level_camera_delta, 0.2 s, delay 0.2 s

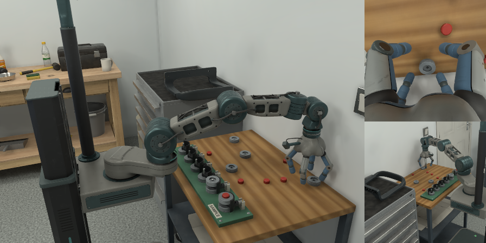R 449 660 1031, 3 100 1, 55 -2 83, 85, tips 0 -52 158, 52 0 157, 0 52 158, -52 0 157. Base. Camera 714, -1 39 92, 100 3 0

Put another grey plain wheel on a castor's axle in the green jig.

R500500504499500499499t500499500i500500500m500500500r500500500 B500500500
